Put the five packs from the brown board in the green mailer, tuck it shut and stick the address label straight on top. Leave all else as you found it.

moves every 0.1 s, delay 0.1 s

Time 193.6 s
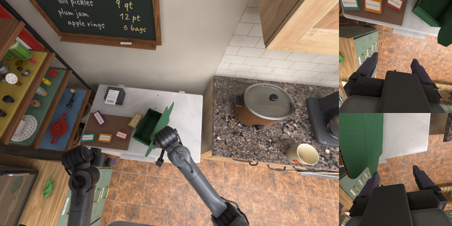C569 R498685277500600500599500488094e552651208 L421685260500600500599500488094e430640172

hold
R501502497500504500500 L501503505500503500500
R503505492500509500500 L504508512500508500500
R507509486500516500500 L508514523500515500500
R509513480500523500500 L510520533500522500500
R510514476500527500500 L513521540500525500500
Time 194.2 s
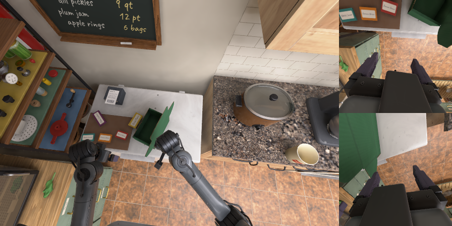C569 R500688272500600500595500469094e555651205 L423689267500600500596500471094e430643177

R511512475500528500500 L515519542500526500500
R512511475500527500500 L515515543501526500500
R512509474500527500500 L516511543501525500494
R512507473500527500500 L518507544500525500500
R512506474500527500500 L518503544500526500491
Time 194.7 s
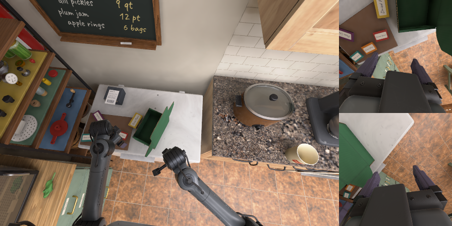C569 R505694260500600500570500428094e569651197 L430698289500600500573500432094e432650199

R512504474500527500500 L519500544500526500500
R512503473499528500500 L519497544501525500500
R513501473499528500500 L519493543501525499494
R513500473500527500500 L519491543500526499493
R513500474500526500500 L519491542500525500500
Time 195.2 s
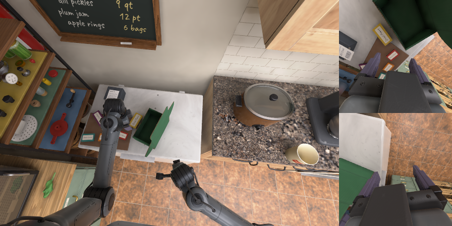C569 R513696243500600500518500402094e583647191 L442697316500600500527500404078e436651223

R513500475500526500500 L518490540501524500500
R511499477500524500500 L515491534501521500500
R509499481500519500500 L513493529500517500500
R506500487500514500500 L509495521500512500500
R504501492499509500500 L505497513501507500500
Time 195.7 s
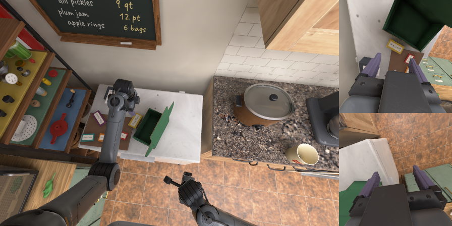C569 R519696231500600501475501403094e596642190 L451692335500600499486499401078e440646245

R502500495499504500500 L502499506501504500500
R501500498500501500500
hold
hold
hold
B503503499
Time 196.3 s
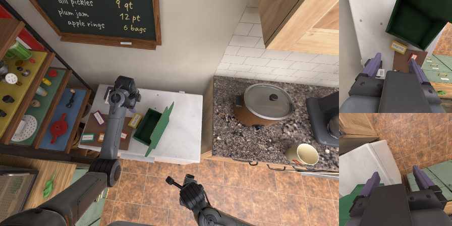C569 R520696229500600500469500405094e598641190 L452692337500600500481500402078e441644248

B509511495
B518521490
B527530486
B533537482
R499500501 B537542480
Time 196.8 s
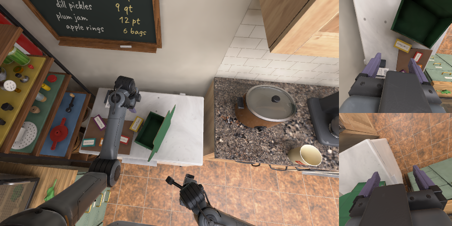C569 R517696229500600500469500405094e594640191 L449692337500600500481500402078e437644250

B540544479
B540544479
B537541480
B532536483
B526529486
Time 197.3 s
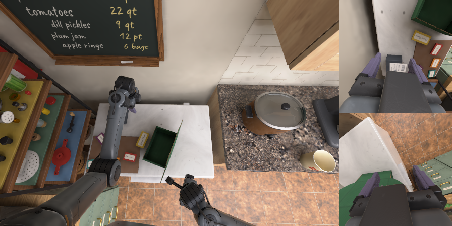C568 R520697233500600500468500405094e598642192 L453693341499600500480500402078e441646252

B518520490
B509510495
hold
hold
hold
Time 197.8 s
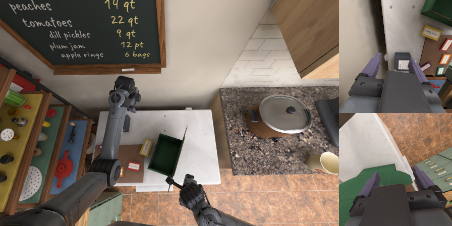C569 R524696226500600500469500405094e602641186 L456692335500600500481500402078e445644245

hold
hold
hold
R491496495500500503500
R480492489500500507500
R466490484500500511500
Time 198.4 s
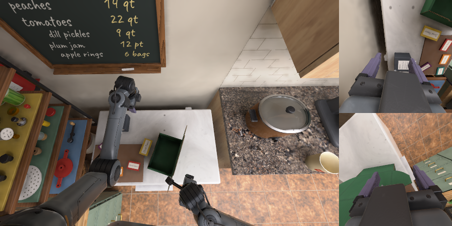C569 R522695225498600500469500405094e602641186 L456692335500600500481500402078e445644245

R456489485500500513487
R451495494499500512500
R451504506499500509472
R457515516500500506500
R467525525501500502466
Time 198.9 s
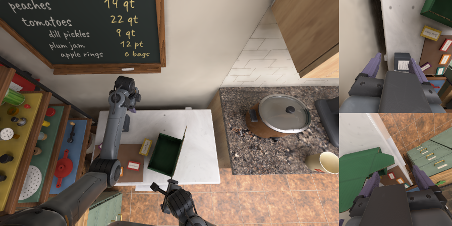C569 R499692221478598499469492405088e586646177 L456692335500600500481500402078e445644245

R477532528500500497500
R484536530500500494487
R491538529501500491500
R496538525501500489500
R500533521501500489500
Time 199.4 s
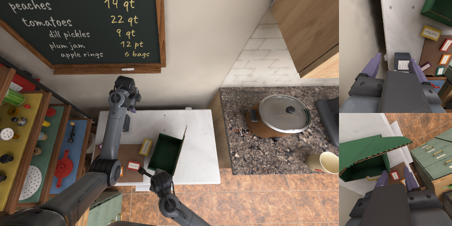C569 R486711236485599499469494405046e562650181 L456692335500600500481500402078e445644245

R501526516500500491500
R501518510500500494500
R501511506501500497500
R501504503501500498500
R501501500500500499500
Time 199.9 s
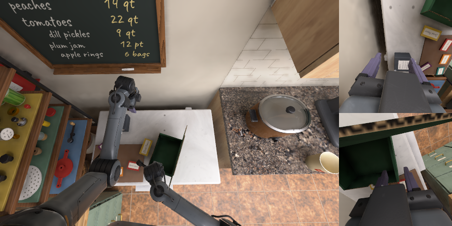C569 R487724244499600500469500405046e555651192 L456692335500600500481500402078e445644245

hold
R500500500
R500501500500500500495
R500509500
R501518500500500500484
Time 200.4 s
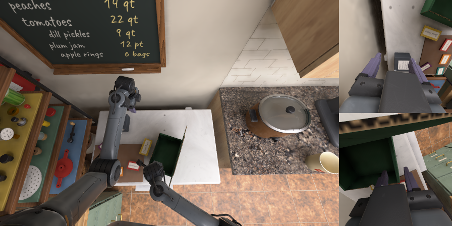C569 R487724244500600500469500405046e555651193 L456692335500600500481500402078e445644245

R501523500
R500523500500500500497
R500518500e495499498
R500511500
R501505500
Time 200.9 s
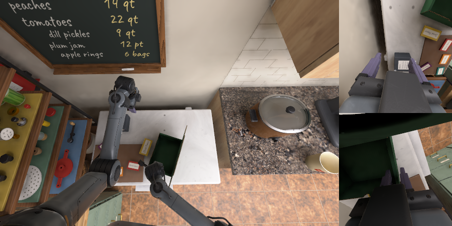C569 R487735244500600500469500405027e550650190 L456692335500600500481500402078e445644245

R500502500500500501500
hold
R500500500500500500473
hold
hold
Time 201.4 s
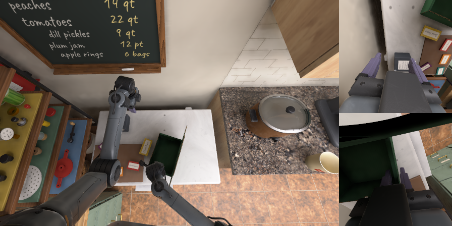C569 R487737244500600500469500405027e550650190 L456692335500600500481500402078e445644245

hold
hold
hold
hold
hold
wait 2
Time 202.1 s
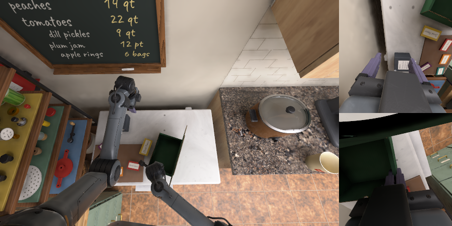C569 R487737244500600500469500405009e550650190 L456692335500600500481500402078e445644245

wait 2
R500493500
R502487502500498500500
R511482507500491500500
R520480513500483500500
R526483518500479500500
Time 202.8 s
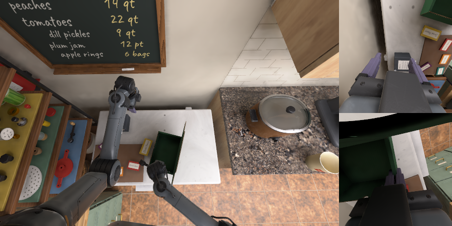C569 R490730246500600500478499402009e554651190 L456692335500600500481500402078e445644245

R528488520500477499500
R528494522501477499500
R528498524501478500500
R528500526500478500500
R528500528500477500500
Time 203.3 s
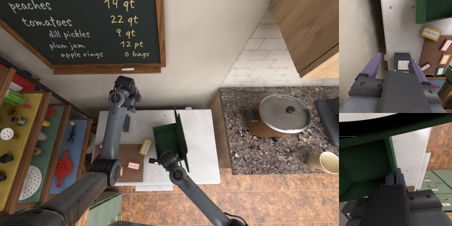C569 R506726258500600499523499403009e563651191 L456692335500600500481500402078e445644245

R527499531501477500500
R527499533501478500500
R526500534501479500500
R524500534501479500500
R523499535501479500500
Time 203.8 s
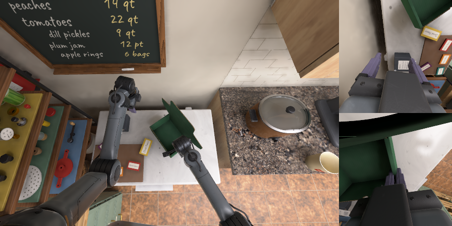C569 R521726276500600500562500422009e562651197 L456692335500600500481500402078e445644245

R521499535501479500500
R518500532501482500500
R514500527500486500500
R509499518500490500500
R505499511501494500500
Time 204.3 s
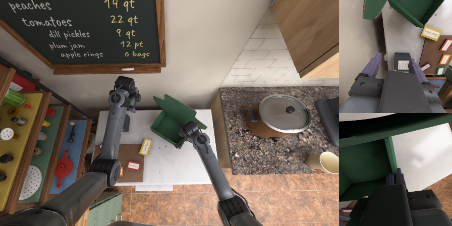C569 R531726293500600500585500447009e562650210 L456692335500600500481500402078e445644245

hold
R501500501
hold
hold
R500508500500499501500
R500516500e504498509
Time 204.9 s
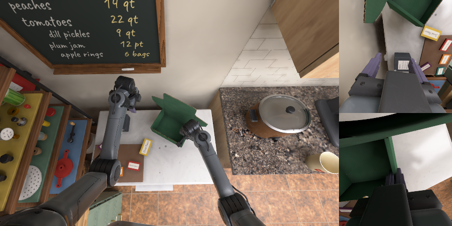C569 R532726295500600500587500450009e562650213 L456692335500600500481500402078e445644245

R500519500500500500500e505498510
R501519500
R499515500
R499509500500500500521
R500504500
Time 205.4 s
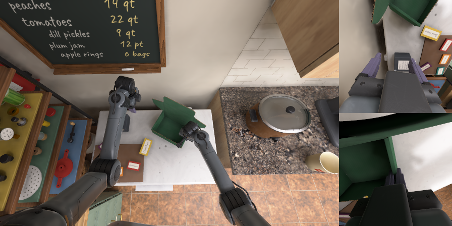C569 R532736295500600500587499451009e563649217 L456692335500600500481500402078e445644245

hold
hold
hold
hold
hold
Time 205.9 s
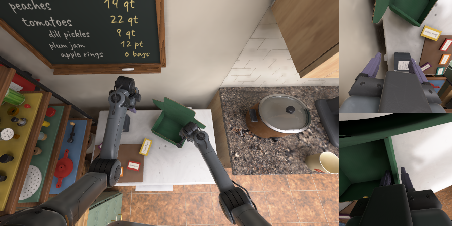C569 R532737295500600500587500451030e563649217 L456692335500600500481500402078e445644245

hold
R499500501
R499500502501500500500
R498499504e493501496
R498499505501500501500e487501494
R497500505501500501500e485501494
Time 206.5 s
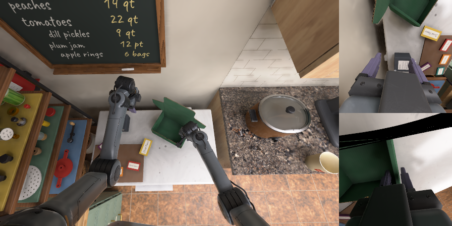C569 R531736296500600501587500451030e562649217 L456692335500600500481500402078e445644245

R500500503501500500500e483501494
R501500499e483500493
R501500496500500499500e484500494
R502501494499500499500e487500495
R502501495e491500497
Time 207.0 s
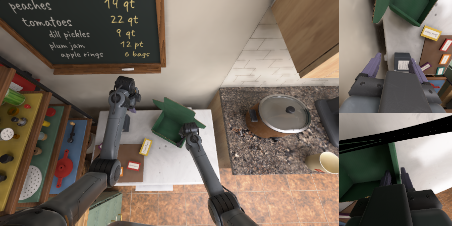C569 R531737296499600501587501451030e553649214 L456692335500600500481500402078e445644245

R501500497499500499500
hold
hold
hold
R500491499500500500505 L499504491
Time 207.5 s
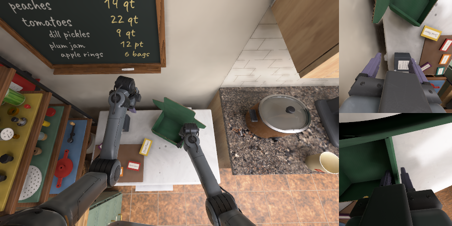C569 R532737295500600500587500451030e551649213 L456692335500600500481500402078e445644245

R501480499500499500506 L498509480
R502472496500491500500 L497515467
R504468496501481500500 L496518459
R505470493501476501500 L495520455
R506474491500474501500 L495520454
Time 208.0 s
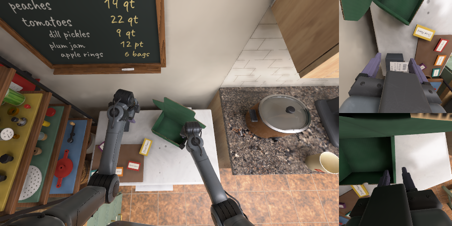C569 R533725294500600501593500464036e555650208 L455698321500600501481500402078e444649232

R508477489500473500500 L495520454
R511479488501473500500 L496520455
R514482486501473500500 L495520455
R516484486500473500500 L495520455
R518485487500473500500 L495520455
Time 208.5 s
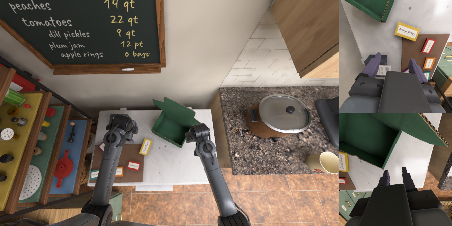C569 R539711286499600502598501520036e561651198 L452710294500600501481501402078e440651206

R520485489501474501500 L495519455
R520485490501474501500 L495519454
R520485490501474500500 L495520455
R520485492501474500500 L495519457
R519486493500475500500 L496518459
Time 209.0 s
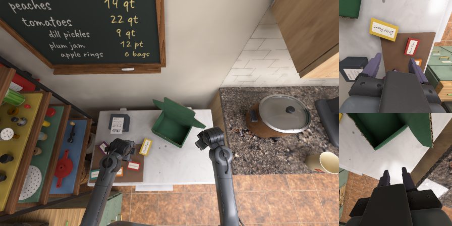C569 R550703280496600503575501566036e557651189 L449721268499600500481500402078e433646184

R516488495500479500500 L497515466e492488475
R512490497500484500500 L497511473e496490481
R509492498500489499500 L499507482e496493488
R504495499501494499500 L498505490e496496494
R502498500500497500500 L499503496e498499498
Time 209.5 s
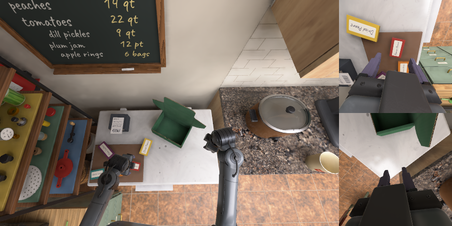C569 R557697278496600502550500587036e550650189 L447727253500600500481500402078e428640171

L500501498e499500500
hold
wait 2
R500500500
R500503500 L500502500
R500509500e502509498 L500509500e501509501
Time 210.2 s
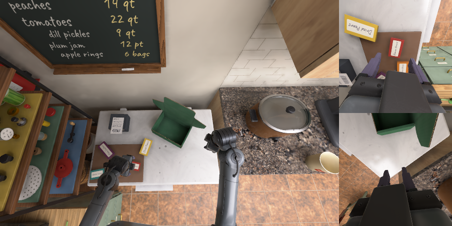C569 R557697278496600502549500587036e549650189 L447728252500600500481500402078e427640170

R500516499e501517499 L500516500e501518500
R500519499e499521499 L500518500e501521500
R500516500e499518500 L500516500e500518500
R500510501e499511500 L500510500e500511500
Le500503500
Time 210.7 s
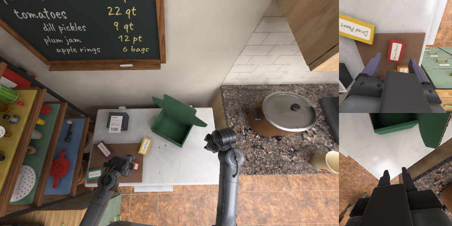C569 R552698278496600502549501587036e544651189 L441729254500600500480500402078e421641172

hold
L500501500
hold
hold
L500510500
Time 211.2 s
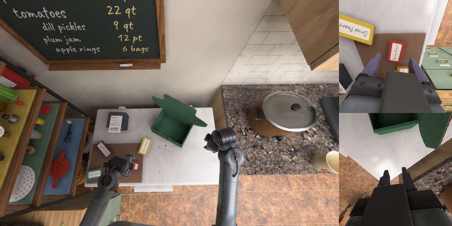C569 R552698278496600502549500587036e544651189 L441729253500600500480500402078e421641172

L500520500499500500494
L500524501
L500524501500500499488
L500519500
L500512500
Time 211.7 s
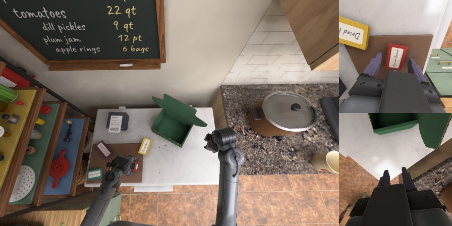C569 R552698278496600502549500587036e544651189 L441740254500600499480500402067e421643176

L500505500
hold
hold
L500500500500500500478
hold
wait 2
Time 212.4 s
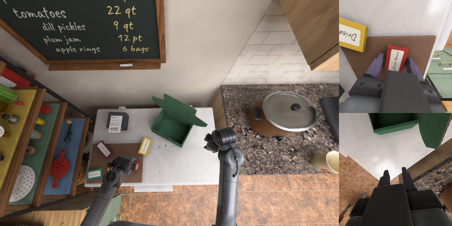C569 R552698278496600502549500587036e544651189 L441742254500600500480500402066e421644177

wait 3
L500500500500500500492
hold
hold
L501491501
L503480503
L512471510500502500500
